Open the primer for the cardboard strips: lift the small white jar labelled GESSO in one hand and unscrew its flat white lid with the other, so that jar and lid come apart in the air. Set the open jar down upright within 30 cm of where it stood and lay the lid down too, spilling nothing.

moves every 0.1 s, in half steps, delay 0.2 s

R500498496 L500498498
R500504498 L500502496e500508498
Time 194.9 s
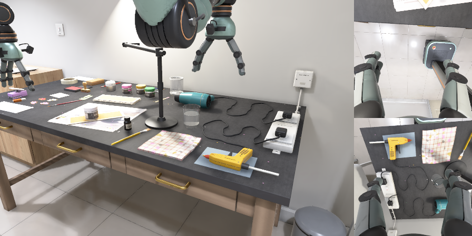C521 R531535441500600500412500548126t500425646i512574647m488574647e495501374 L357553466500600500588500452126t500575645i512426647m488426647e301464419

R500518498e500518502 L500516496e500520500
R500534498e500534500 L500534498e500538498
R500548496e500544500 L500546498e505558493
R500552498e500544498 L500552498e508568487
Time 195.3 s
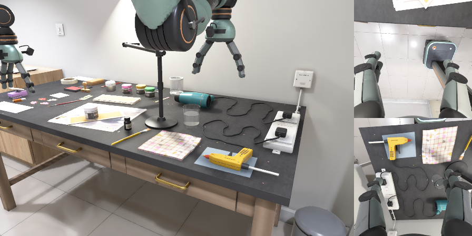C521 R531538441500600500412500548126t500425646i512574647m488574647e495503374 L357556466500600500588500452126t500575645i512426647m488426647e301466418

R500548498e500544500 L500548498e505560491
R500538496e502542502 L500538498e500544500
R500528496e504540502 L500528496e494522513
R502514498e503526504 Le494506513
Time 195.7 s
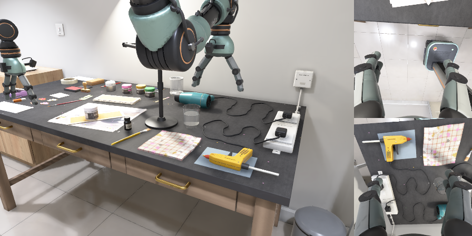C521 R531548441500600500412500548126t500425646i512574647m488574647e495512374 L357567466500600500588500452126t500575645i512426647m488426647e301478416

R502502498
hold
hold
hold
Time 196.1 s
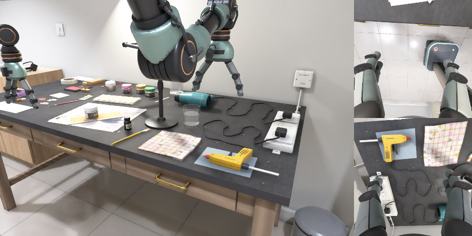C521 R531551441500600500412500548126t500425646i512574647m488574647e495517375 L357569466500600500588500452126t500575645i512426647m488426647e300480419

L511506507511502493500t500496500i500504500m500504500
R500500498 L526516521524506487500t500488500i500512500m500512500
L538528533537506476500t500488500i500512500m500512500
L547536542550504468500t500494500i500501500m500501500
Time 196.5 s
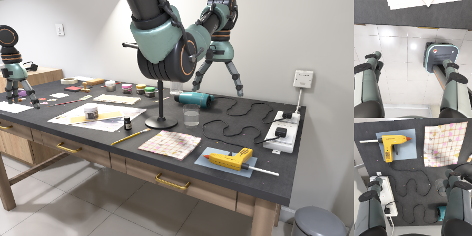C521 R531551441500600500412500548126t500425646i512574647m488574647e495517374 L358570467503600504587500451126t500573646i512429647m488429647e300480418

L549536546559502463500t500494501i500504501m500504501
L549532544563502461500t500502500i500503500m500503500
L548522540565504463500t500500499i500503499m500503499
L548514536565504465500t500500499i500499500m500499500
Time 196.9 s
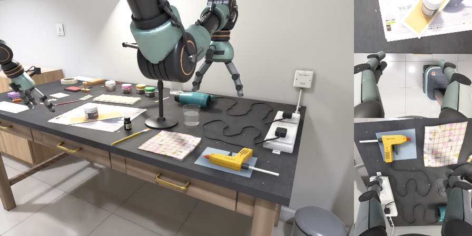C521 R531551441500600500412500548126t500425646i512574647m488574647e495517374 L369578478525589538586498448108t500562646i512437647m488437647e302490407

L549506532564504469500t500486501i500509501m500509501
L547504530560504471500t500498500i500501500m500501500
L547508524553506474500t500495501i500505500m500505500
L544514521545504475500t500506499i500497499m500497499
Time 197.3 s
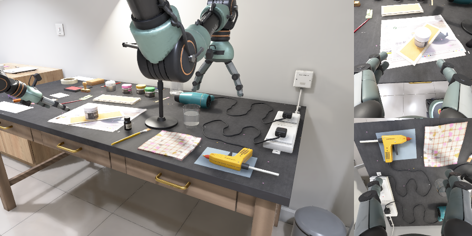C521 R531551441500600500412500548126t500425646i512574647m488574647e495517374 L379580486544556570584502446097t500557646i512442648m488442648e313506389

L538522517533502476500t500504499
L533524510523500479500
L526520505514500484500
L518514502507500489500
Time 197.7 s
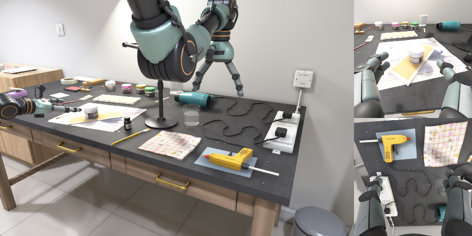C521 R531551441500600500412500548126t500425646i512574647m488574647e495517375 L388583491553525581583503444102t500560646i512441647m488441647e330519385

L508508501
L502502498
hold
hold
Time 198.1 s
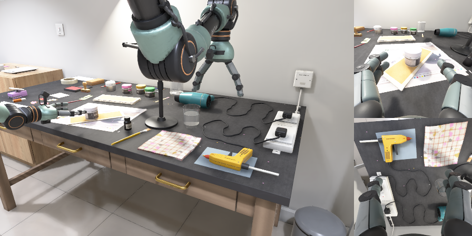C521 R531551441500600500412500548126t500425646i512574647m488574647e495517374 L391586492554517582583500445103t500561645i512441647m488441647e339523387

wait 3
L498496498
hold
hold
L500498498
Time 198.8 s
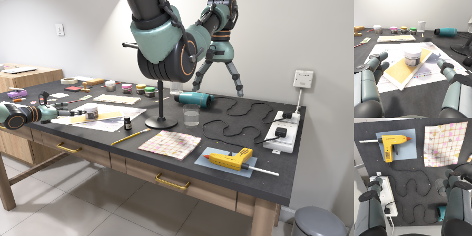C521 R531551441500600500412500548126t500425646i512574647m488574647e495517374 L391586492554518582583500445103t500561645i512441647m488441647e338523387

hold
L504500500t500493500i500505500m500505500
L507506509
L514516520
L521524529
L526528537t500491501i500508501m500508501
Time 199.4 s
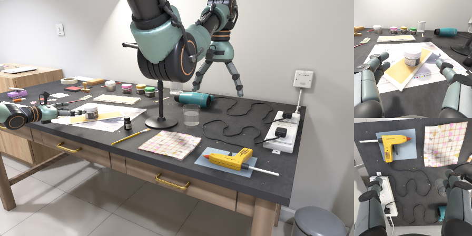C521 R531551441500600500412500548126t500425646i512574647m488574647e495517374 L391586492554518582583500445095t500556645i512444647m488444647e339523388

L529530544500500498500t500497500i500505500m500505500
L529528542i500504500m500504500
L526520535500502500500t500501499i500504499m500504499
L521514529t500499500
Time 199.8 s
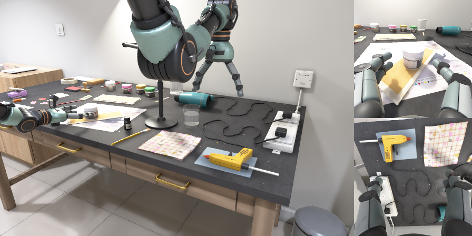C521 R531551441500600500412500548126t500425646i512574647m488574647e495517374 L396592500555517582583500445083t500550646i512450647m488450647e348527397

L513508522t500497500
L510502513t500494500i500505500m500505500
Lt500484499i500512500m500512500
L500498500t500499500i500502500m500502500
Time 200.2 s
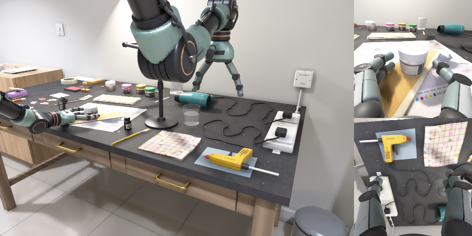C521 R531551441500600500412500548126t500425646i512574647m488574647e495517374 L401596507555517582583499444080t500550645i512453646m488453646e356527407

Li500496500m500496500
hold
hold
Lt500495500i500505500m500505500
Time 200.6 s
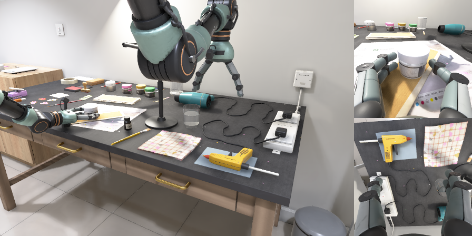C521 R531551441500600500412500548126t500425646i512574647m488574647e495517374 L402596508555517582583499444069t500544645i512458646m488458646e357527408

Lt500495500i500505500m500505500
Lt500495500i500505500m500505500
Lt500495500i500505500m500505500
Lt500495500i500505500m500505500
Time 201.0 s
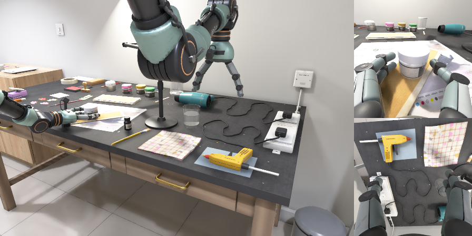C521 R531551441500600500412500548126t500425646i512574647m488574647e495517374 L402596508555517582583500444069t500543645i512458646m488458646e357527408

Lt500495500i500505500m500505500
Lt500495500i500505500m500505500
Lt500495500i500505500m500505500
Lt500500499i500505500m500501500
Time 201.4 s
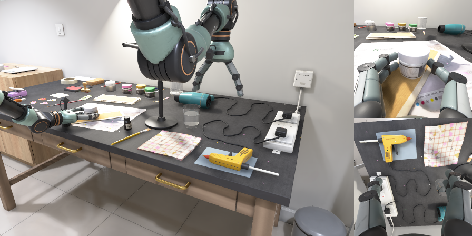C521 R531551441500600500412500548126t500425646i512574647m488574647e495517374 L402596508555517582583500444058t500538645i512463646m488463646e357527408

Lt500494499m500504500
Lt500482496i500512498m500513498
Lt500470491i500520495m500521495
R498498498500502500500t500504500i500496500m500496500 Lt500469490i500523494m500523494
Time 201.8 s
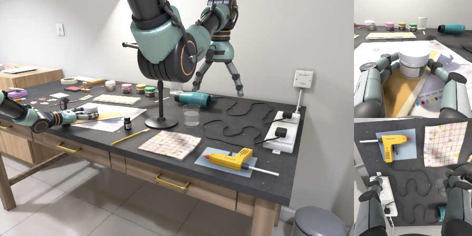C521 R531551441500600500412500548126t500425646i512574647m488574647e495517374 L402596508555517582583500444054t500536645i512466647m488465647e357527408

R498496502500512500500t500512500i500488500m500488500 L500492498t500469489i500525493m500525493
R495494505502524500500 L500484498t500469490
R493492509502542502500t500510499i500490499m500490499 L500476498
R491492511502558502500t500507499i500490499m500490499 L500470498
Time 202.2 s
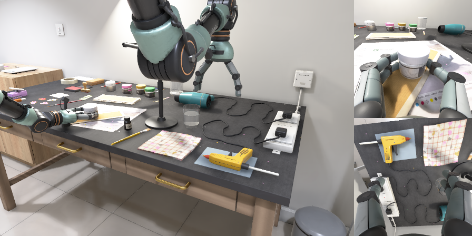C521 R531551441500600500415500553115t500433646i512565647m488565647e495517375 L402595508555517582583499444051t500534645i512466646m488466646e356527407

R490492513502570502500t500506500i500489500m500489500 L502458498502502500500
R488494515500576502500t500506500i500488500m500488500 L506448497502506500500
R488496515500578504500t500506500i500494500m500494500 L515450494502516500500
R486498512500580504500t500508500i500495500m500495500 L523460491500526500500
